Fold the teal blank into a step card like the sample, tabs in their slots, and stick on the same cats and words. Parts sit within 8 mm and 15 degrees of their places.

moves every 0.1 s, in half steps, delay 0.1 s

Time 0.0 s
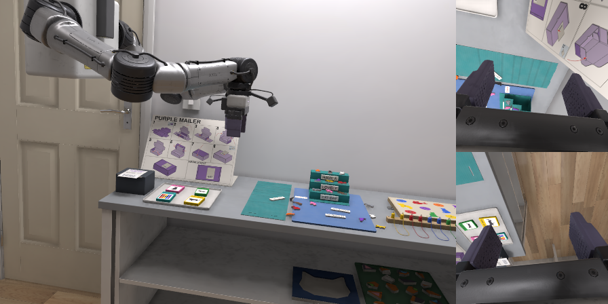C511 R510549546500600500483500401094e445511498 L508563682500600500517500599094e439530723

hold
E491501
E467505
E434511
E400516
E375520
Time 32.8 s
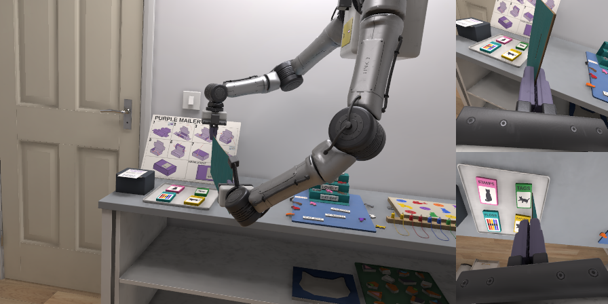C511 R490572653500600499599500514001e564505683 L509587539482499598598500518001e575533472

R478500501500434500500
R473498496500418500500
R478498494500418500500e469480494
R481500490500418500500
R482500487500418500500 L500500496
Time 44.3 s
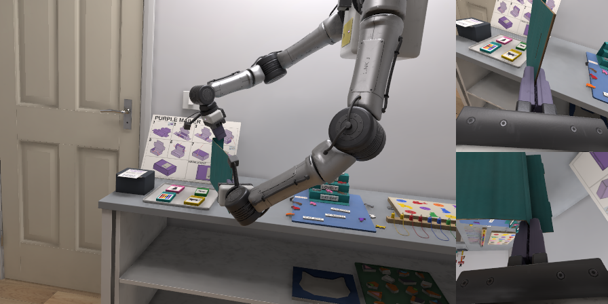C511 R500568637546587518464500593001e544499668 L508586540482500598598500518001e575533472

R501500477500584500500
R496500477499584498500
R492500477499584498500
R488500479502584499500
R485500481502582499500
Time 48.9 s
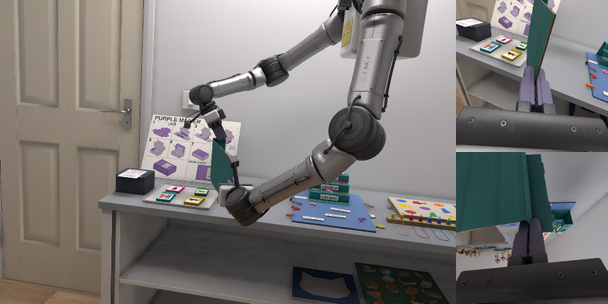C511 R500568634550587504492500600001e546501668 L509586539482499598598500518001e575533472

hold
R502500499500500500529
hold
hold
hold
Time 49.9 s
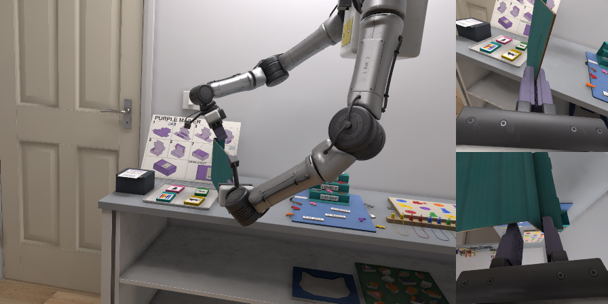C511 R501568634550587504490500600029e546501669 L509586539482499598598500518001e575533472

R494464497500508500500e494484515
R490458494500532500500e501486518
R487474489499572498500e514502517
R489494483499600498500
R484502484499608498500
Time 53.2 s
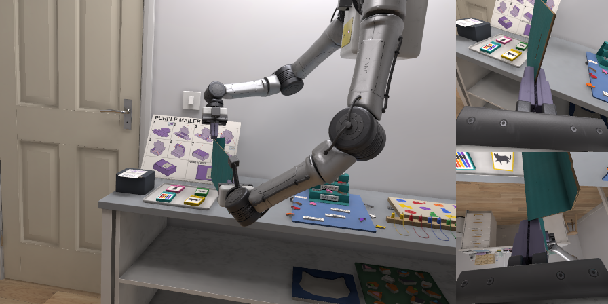C511 R492566628510587451598500520001e562508678 L509587540482500598598500518001e575533472

R494500501501416502500
R496500500502416499500
R496500500502416499500
R496498500503416501500
R497500499503416501500
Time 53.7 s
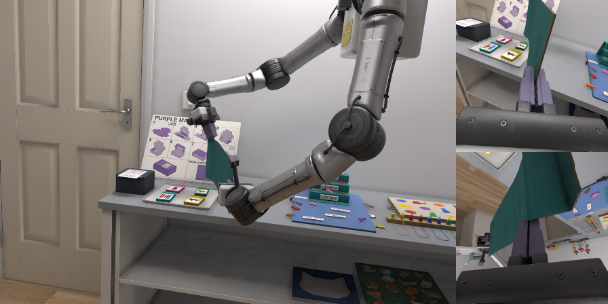C511 R491566628541586470558501582001e546503666 L509586540482500598598500518001e575533472

R497500499501416502500e461476462
R499500498501416502500
R499498498503418501500
R501500497503416501500
R501500497500416500500
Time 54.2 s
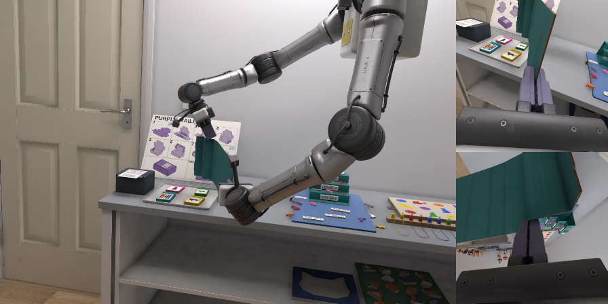C511 R490566627549587510479500598001e536498656 L509586540482500598598501518001e575533473

R502500499500416500500
R503500501503416501500e492484507
R504500500501416502500
R503500501500418500500
R504500503500424500500
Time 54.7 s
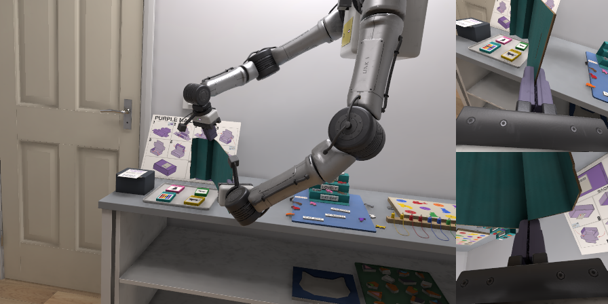C511 R491566625531587539422500562001e535495656 L509586540482500598598500518001e575533473

R503500501503450501500
R502502504503480501500
R500502504500496500500
hold
hold
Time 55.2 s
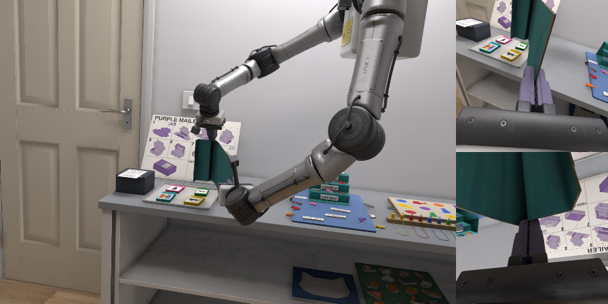C511 R491566625515587547404500529001e535494659 L509586540482500598598500518001e575533473

hold
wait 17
R499500503500506500500
R498500501500538500500
R496500497501570502500e496510480
R497500499501588502500
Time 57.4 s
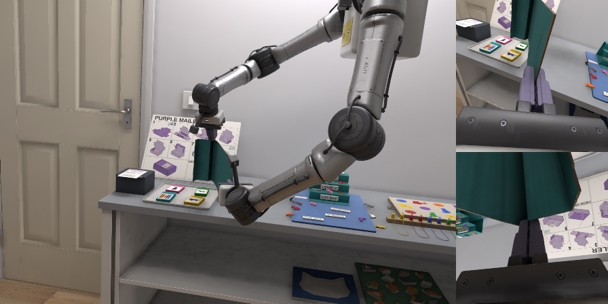C511 R491566625523587544411500546001e535495657 L509586540482500598598500518001e575533472

R498500501500592500500
R498502505500590500500
R497502504500584500500
R499500503500554500500
hold
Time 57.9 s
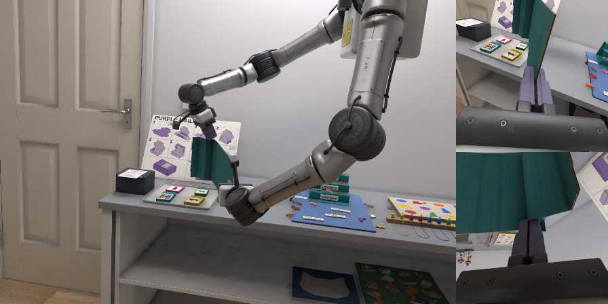C511 R490566626547587515470500595001e536499655 L509586539482500598598500518001e575533472

hold
hold
R498500501500498500529
hold
R500500500500500500500
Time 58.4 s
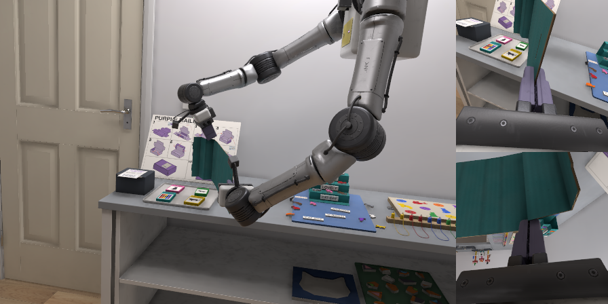C511 R490566626548587514472500596001e536499655 L509587539482500598598500518001e575533472

hold
hold
hold
hold
hold
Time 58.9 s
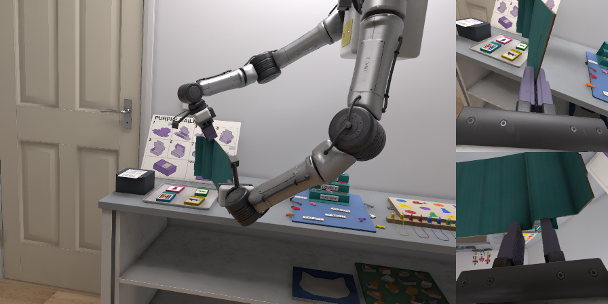C511 R490566626548587513473500596029e536499655 L509586539482499598598500518001e575533472

R500496500500498500500
R504482498500490500500
R506468499500476500500
R507474501500444500500e493478515
R507488501500414500500e490476510
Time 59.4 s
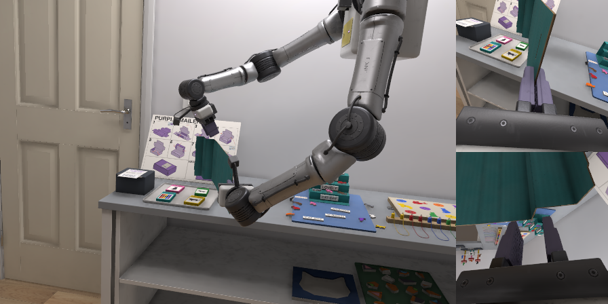C511 R491562626546587519460500592029e536497657 L509586539482499598598500518001e575533472

R506498499500398500500e492478511
R506502499501394502500
R504504498501396502500
R503504496500398500500
R502502495502414499500
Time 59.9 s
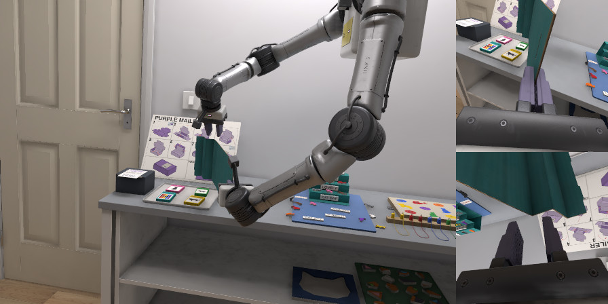C511 R493562625511587548403499523029e535492662 L509587539482499598598500518001e575533472

R502502495500432500500e497478520
R500502496500462500500
R500500500
hold
hold
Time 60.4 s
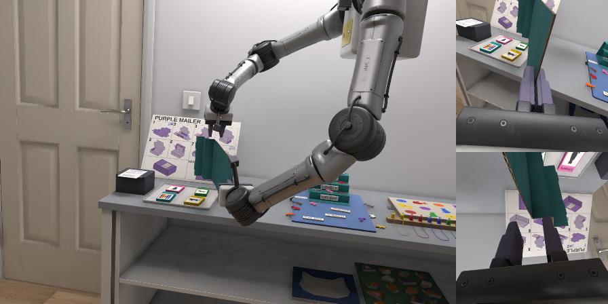C511 R493562624490587549402499482029e535488666 L509586539482499598598500518001e575533472

R497510499499498498500
R496520497499494498500
R498526496
R499524498500498500470
R500516500
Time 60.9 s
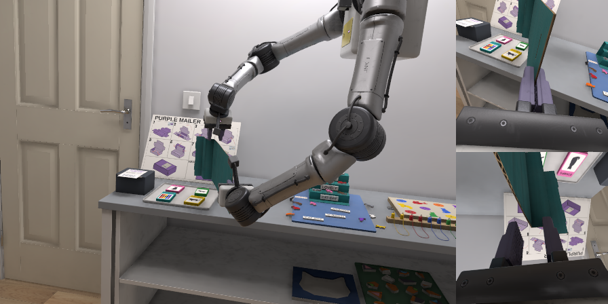C511 R492566624490587548402500479029e535489665 L509586539482499598598500518001e575533472

hold
hold
hold
hold
hold
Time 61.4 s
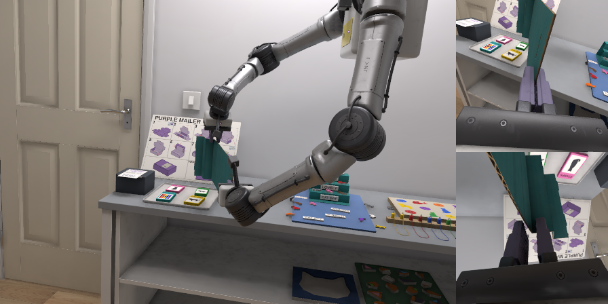C511 R493567624490587548402500479005e535490664 L509586539482499598598500518001e575533472

hold
hold
hold
R510500506500534500500
R521500509500566500500
R523500505500580500500
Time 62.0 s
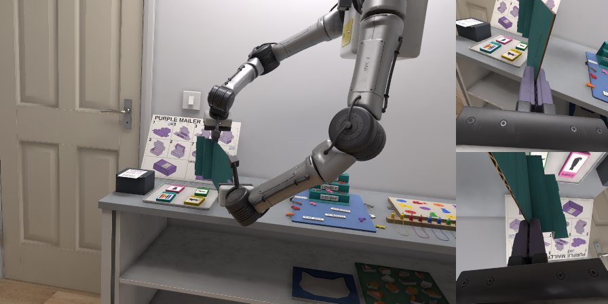C511 R493567624494587549401500488001e536491664 L509586539482499598598500518001e575533472

R525500500502582499500
R524500494502584499500e507520487
R522500490502584499500
R518500488502584499500
R519500485502582499500
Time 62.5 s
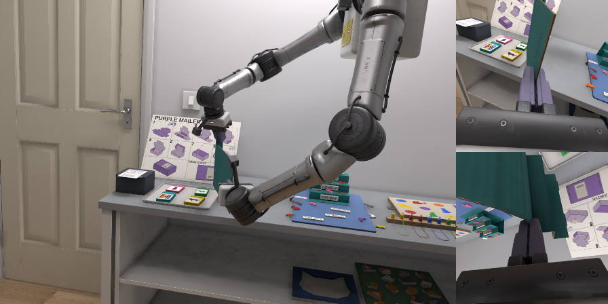C511 R500567623529587540418501558001e538497660 L508586540481500598598500519001e575533472

R515500482502582499500
R512500480502584499500
R508500477502584499500
R505500477500584500500e523516513
R501500477500584500500
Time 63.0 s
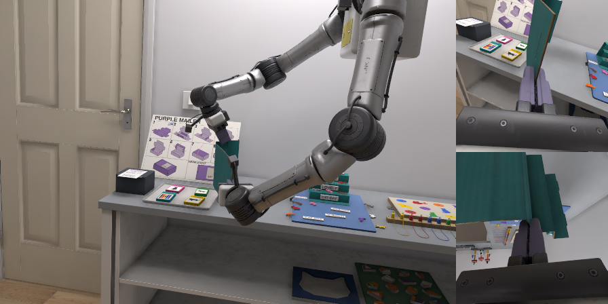C511 R504568617550587506486501599001e544505661 L508586540482500598598500518001e575533472

R495498478502584499500
R492500477502584499500
R488500477500584500500
R485498481500584500500
R481498483499578498500
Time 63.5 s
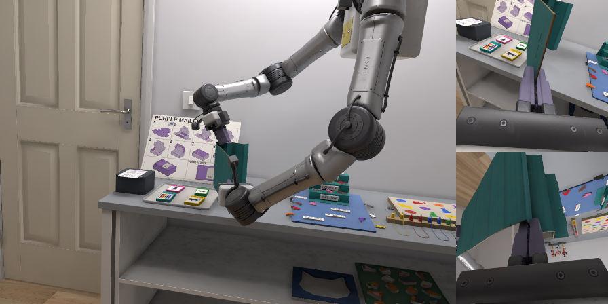C511 R503568611543586474550500586001e551509664 L508586540482500598598500518001e575533473

R488498491499550498500
hold
R496498502
R496498502500502500500
hold
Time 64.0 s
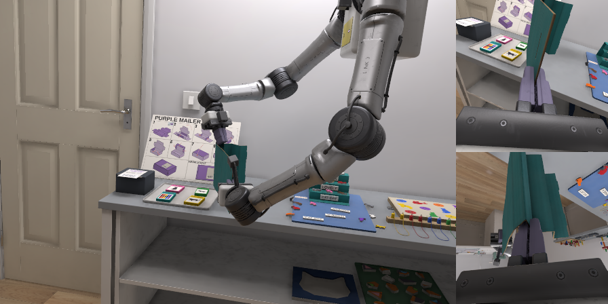C511 R500568608532586461578500562001e556512666 L508586540481500598598500519001e575533473

hold
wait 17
R499500503500494500500
R508500507500464500500
R516500512500430500500e464478488
R514498517498414501500
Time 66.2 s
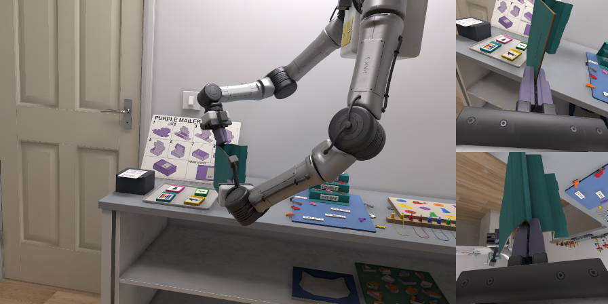C511 R502568609538586467566500575001e552510665 L509587539482500598598500518001e575533472

R511498524500410500500
R508498527500410500500
R504500525500416500500
R502500517500446500500
hold
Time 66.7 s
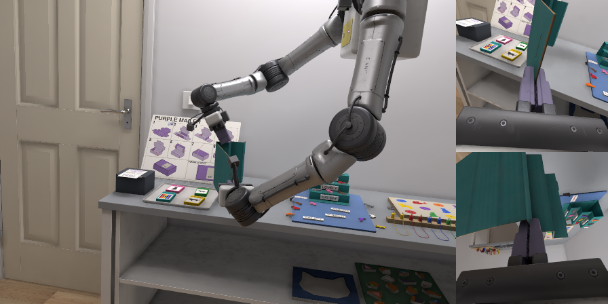C511 R504567615550587502495500600001e544505661 L509586539482499598598500518001e575533472

hold
R499500498500500500500
R499500498500500500529
hold
hold
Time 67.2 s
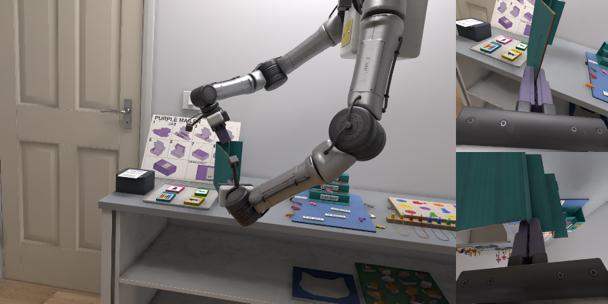C511 R504567616550587504491500600001e544505661 L509586539482499598598500518001e575533472

hold
hold
hold
hold
hold
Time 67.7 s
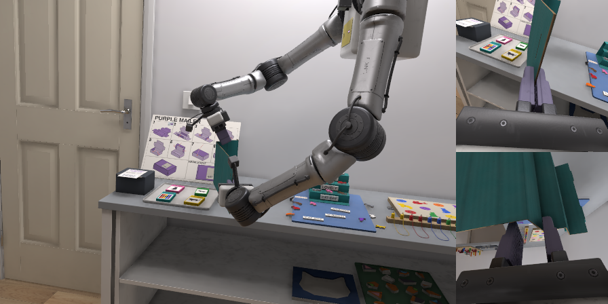C511 R504567616550587504491500600029e544505661 L509586539482499598598500518001e575533472

R500496500
R497476499500504500500
R494456497500516500500
R488464491500552500500e509496520
R485486485499588498500e524510523
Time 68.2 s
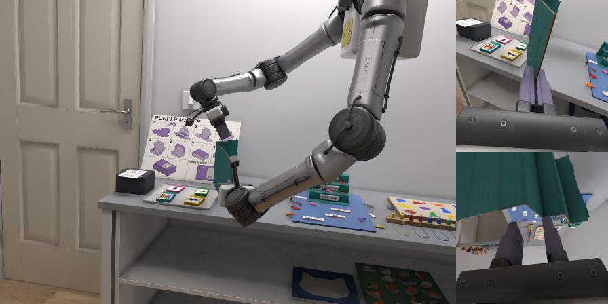C511 R503561615550587500500500600029e544504662 L509586539482499598598500518001e575533472

R484500484499606498500
R482504485499610498500
R481504485500610500500
R479504486500606500500
R481502490499590498500
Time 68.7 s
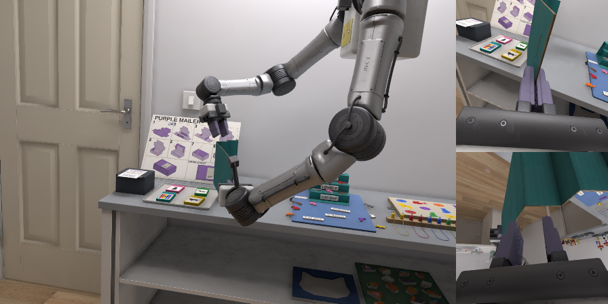C511 R498561611528586458582500557029e554509669 L509586539482499598598500518001e575533472

R485502493499570498500
R491502496500540500500
hold
R500500500500502500500
hold
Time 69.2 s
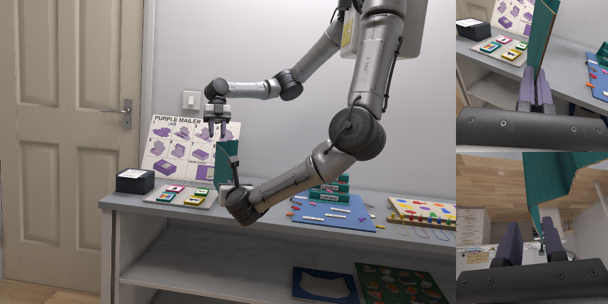C511 R496562610509586450599500517029e562514672 L509586539482499598598500518001e575533472

hold
R500508500501504502500
R500518500501506502500
R500522500
R498520501500502500470
hold
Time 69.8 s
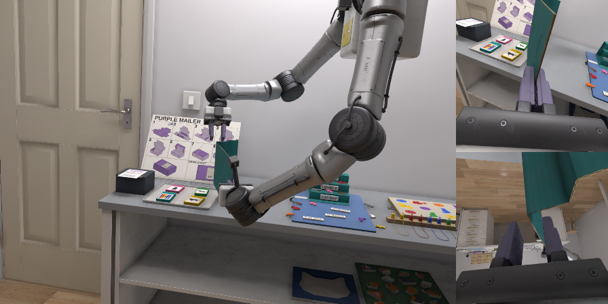C511 R495565610507586450599500515029e563515671 L509587539482499598598500518001e575533472

hold
hold
hold
hold
hold
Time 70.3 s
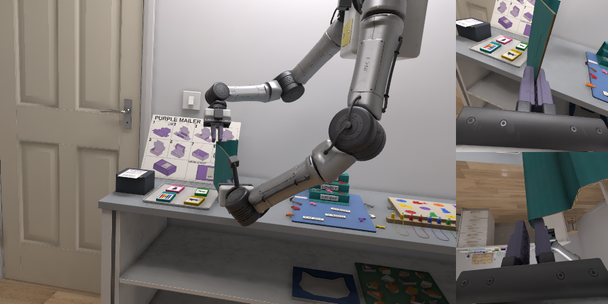C511 R495566610507586450599500514002e564515671 L509586539482499598598500518001e575533472

hold
hold
hold
R497502504500466500500
R494502506501432502500
R490498503501418502500
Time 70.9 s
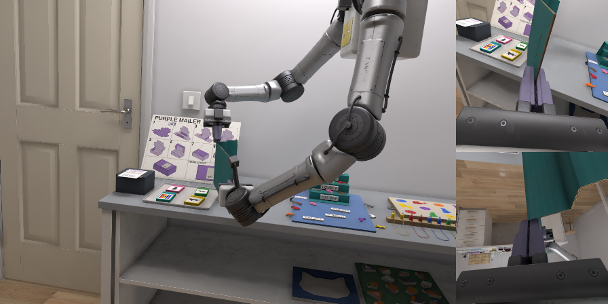C511 R496566610512586451597500523001e562515670 L509587539482500598598500518001e575533472

R494498501502418499500
R498500501502418499500e437466459
R497500499503418501500
R496498500501418502500
R496500497501418502500
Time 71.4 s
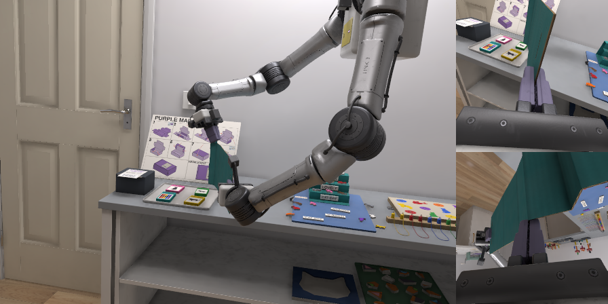C511 R494566610541586471556500583001e545507660 L509586540482500598598500518001e575533472

R498500496502418499500
R499500498502418499500
R501500497501418502500
R501500497501418502500
R501500497500418500500e481480481
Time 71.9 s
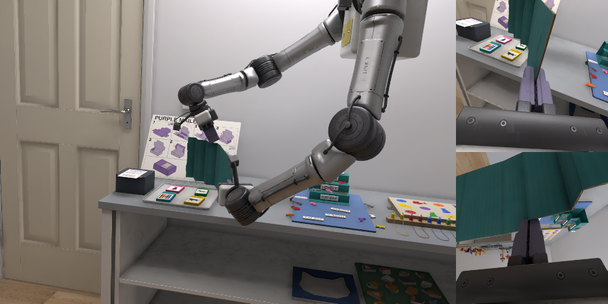C511 R494566608549587507485500599001e536502648 L509586540482500598598501518001e575533472

R501500497500418500500
R502500499501418502500
R504500500501418502500
R504500500500418500500
R505500502500422500500
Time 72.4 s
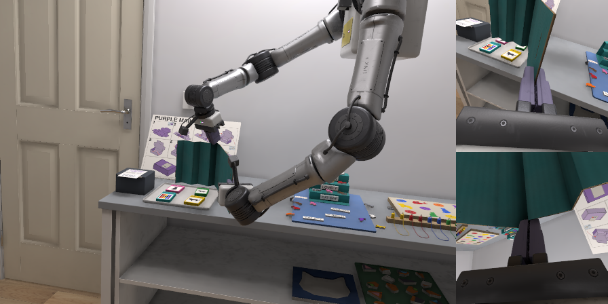C511 R494566607528587541417500556001e532497646 L509586540482500598598500518001e575533472

R504502503500450500500
hold
hold
hold
hold
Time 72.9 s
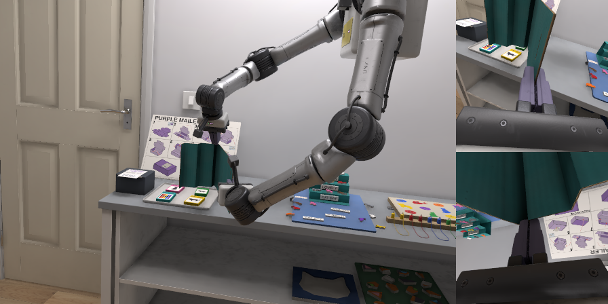C511 R495566607515587547404501530001e532496647 L509586540482500598598500518001e575533472

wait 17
R497500504
R477500499501492502500 L503500501
R455500493501484502500 L506500511
R447500486501482502500e480482459 L507500517
R449500478500482500500 L508500519
R448500467500480500500 L507500521
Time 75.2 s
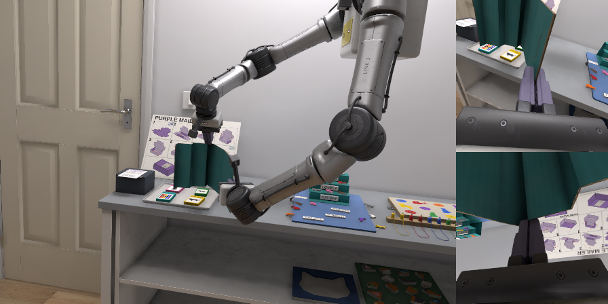C511 R487566605510587549402500521001e529494642 L509586542482500598598500518001e576533473

R446502455500480500500 L505500522
R450502443498482501500 L505498522
R460500435498482501500 L504498523
R474500428498480501500 L506498524
R486502424498478501500 L505500522
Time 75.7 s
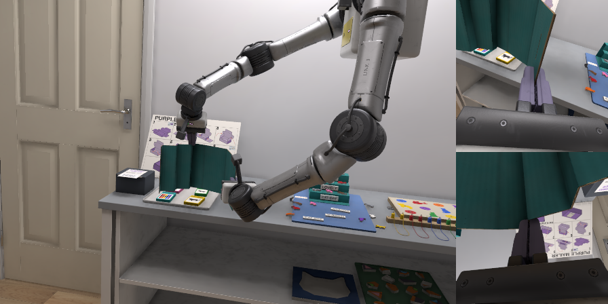C511 R474566594502586550400500504001e526492623 L511586547482500598598500518001e576534475

R503502421498472501500 L504500520
R519502421498464501500 L504500520
R535502426499460498500 L505500522
R548502428499458498500e499500498 L505500518
R557502430497458499500e498500501 L501498511
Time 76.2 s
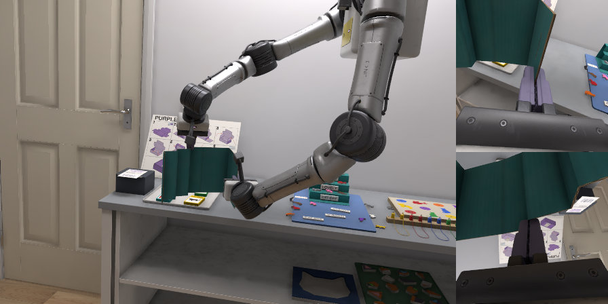C511 R475566575488586549403500476001e527492610 L513587553482500598598500518001e577535478

R566502432498460501500e500502500 L500498504
R576500438500460500500
R578502451499462498500
R552502474499476498500
R519502492
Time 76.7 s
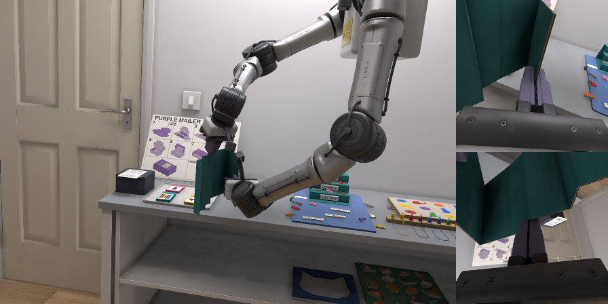C511 R495566557470587540420500439001e527493611 L513586555482500598598500518001e578536478

hold
hold
hold
hold
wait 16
R496500505
